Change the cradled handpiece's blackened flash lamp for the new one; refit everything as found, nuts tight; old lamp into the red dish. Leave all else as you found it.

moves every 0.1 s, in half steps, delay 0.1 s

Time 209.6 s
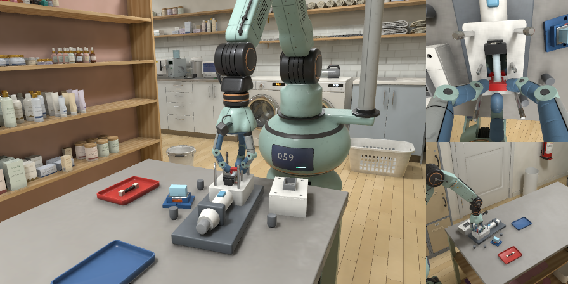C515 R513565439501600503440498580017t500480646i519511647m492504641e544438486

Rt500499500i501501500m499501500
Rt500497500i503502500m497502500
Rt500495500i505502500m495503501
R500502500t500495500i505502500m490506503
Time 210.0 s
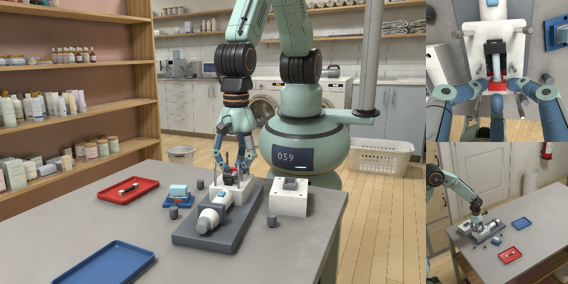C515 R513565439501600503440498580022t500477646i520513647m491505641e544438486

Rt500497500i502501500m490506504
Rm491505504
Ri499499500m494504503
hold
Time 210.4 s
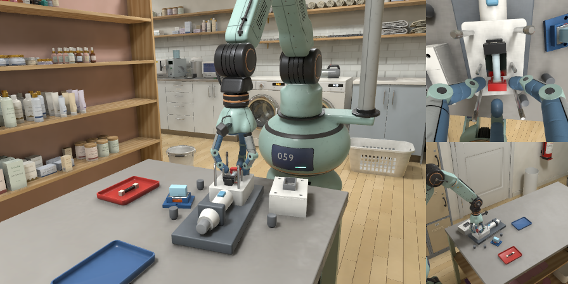C515 R513566439501600504440498580035t500473646i523514647m480511645e544438486

Rm498501501
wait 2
R500488500497498501500
R500476500496494500500m499501500
R499478497497492501500
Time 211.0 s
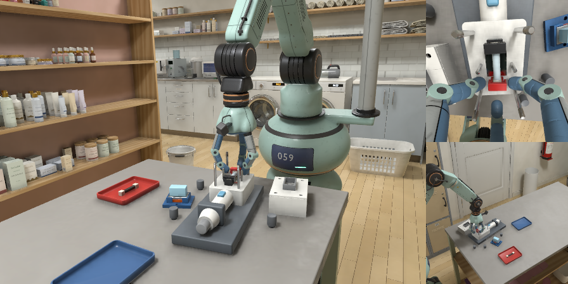C515 R513565439501600503440498580036t500473646i523513647m478513647e544438487

R495484493497494501500
hold
hold
R500500500
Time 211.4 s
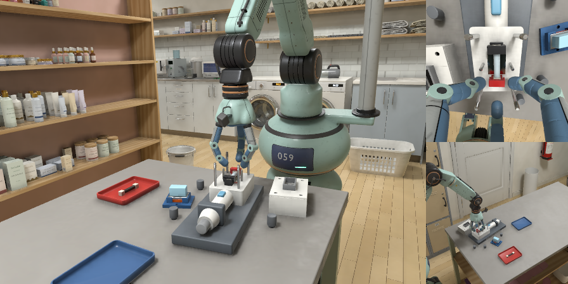C515 R512561438500600501436500577037t500473646i523513647m477513647e545436489

Rt500504500i495497500m505497500
hold
Rt500504500i495497500
Rt500504500i495497500m505497500
Rt500504500i495497500m505497500
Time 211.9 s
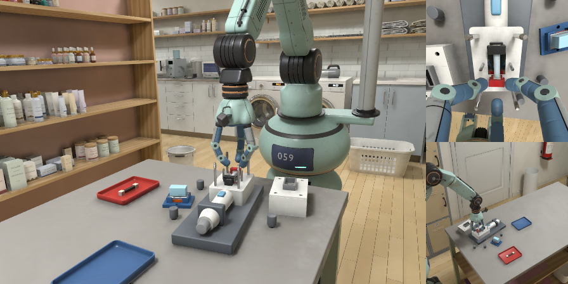C515 R512561438500600501436500577028t500477646i518511647m481511647e545436489

Rt500504500i495497500m505497500
Rt500504500i495497499m505497499
Rt500504500i495497499m505497499
Rt500504500i495497500m505497500
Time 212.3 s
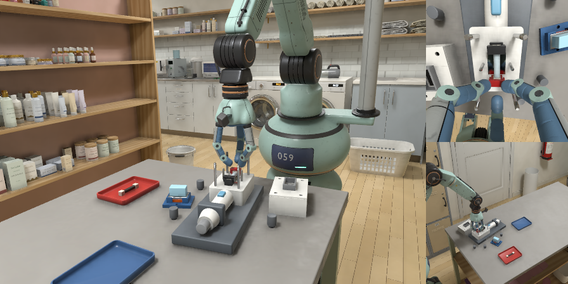C515 R512561438500600501436500577016t500482646i513507647m487508647e545436489

Rt500504500
Rt500504500i496498500m504498500
Rt500504500i495497500m505497500
Rt500505500
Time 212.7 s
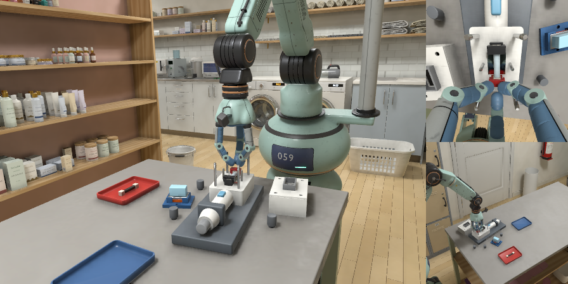C515 R512561438500600501436500577006t500487646i508505647m491505647e545436489

Rt500505500m504497500
R500504500t500505500i497499499
R500510500t500505500
R500514500t500504498i493496496m507496496
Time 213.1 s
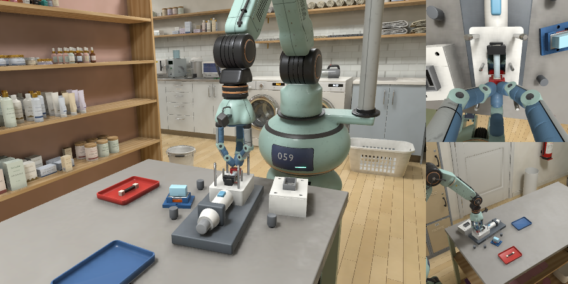C515 R512561438500600501436500577000t500491647i507503648m493504648e545436489

R500514500t500504497i492496496m508496495
R500522500t500507496i489493494m512494493
R502528501t500510495i486492492m515492491
R504528502
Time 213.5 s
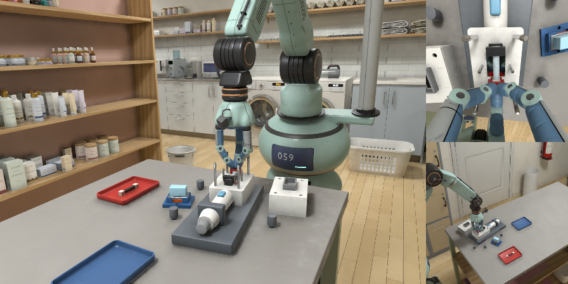C515 R511563437500600500436500577000t500492647i505503647m494503648e544437488

R504528502
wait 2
R504518502
R504510502
R504500502
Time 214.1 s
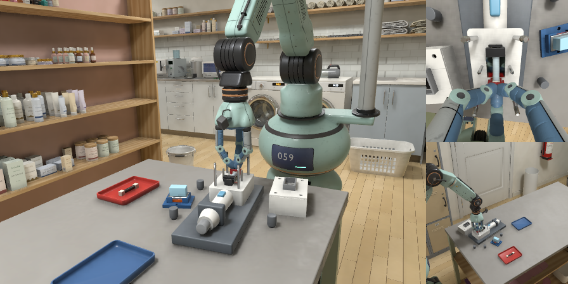C515 R511563437500600500436500577000t500493646i505503647m494503648e544437488

R504492502i488492492m514493491
Rt500502497i494496495m507497494
R500496500t500490499i507504498m494504498
Rt500483500i516509499m485509499
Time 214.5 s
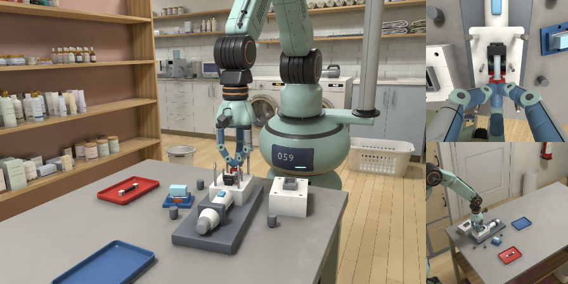C515 R512562438500600501436500577000t500492647i506503647m494503647e545436488

Rt500484501i516510501m484510500
hold
Rt500496500
hold
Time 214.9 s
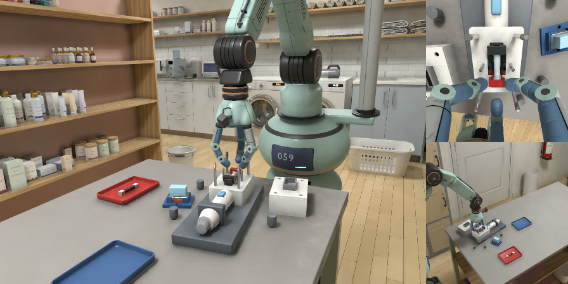C515 R512562438500600501436500577032t500475647i520512647m480512646e545436489

R500502500
R501510503
R502518505
R502520505
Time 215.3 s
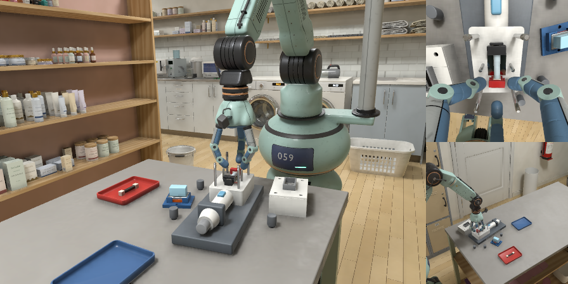C515 R512562438500600501436500577036t500474646i522513647m477513646e545437488

R502518505
R501512503
hold
hold
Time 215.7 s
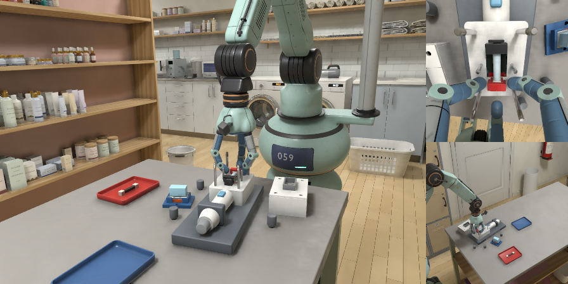C515 R512566439500600501436500577036t500474646i522513647m477513646e544438487

Rt500506500i495497500m505497500
Rt500511500m510494500
Rm509495500
Rt500499500i499499500m505498500
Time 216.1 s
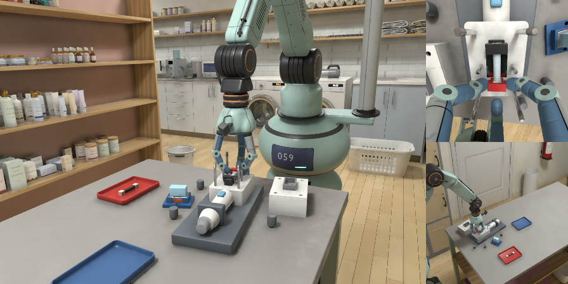C515 R512566439500600501436500577027t500479648i519512647m483510647e544438487

Rt500504498i496497498m501499499
Rt500507497i492494496m504498497
Rt500511496i488493495m507495496
Rt500511496i489493495m507496496
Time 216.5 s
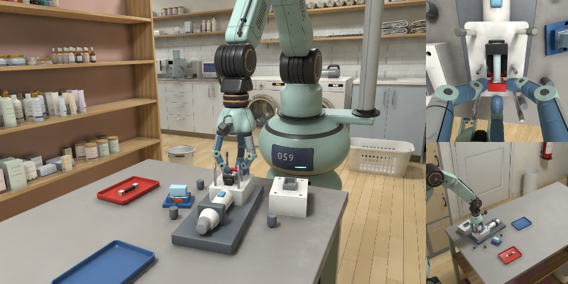C515 R512566439500600501436500577022t500479647i518511647m487507645e544438487

Rt500511495i489492494m506497497
R499496502i489491494
R499494502
R499494502
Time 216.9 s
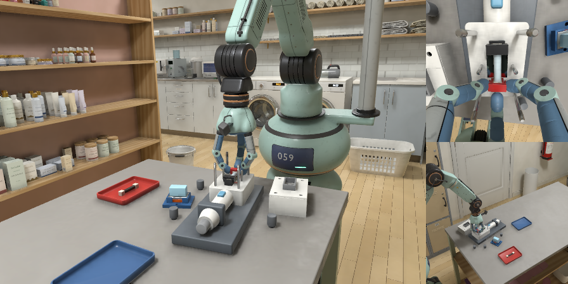C515 R512566438500600501436500577016t500480647i517512647m494504642e544438487

hold
hold
R500500500i490490494
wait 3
R500500500
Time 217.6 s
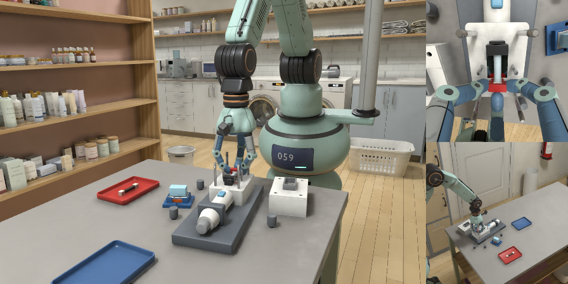C515 R512566438500600501436500577016t500480647i517512647m494504641e544438487

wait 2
Rt500510496i491489494
Rt500507497i493492496
Rt500502499i498498499
Rt500499500i501501500m499501500
Rt500497500i503502500m497502500
Rt500495500i504502500m493504501
Rt500494499i505501499m488506503
Rt500497500i503499500m488506504
Ri501499500m490505504
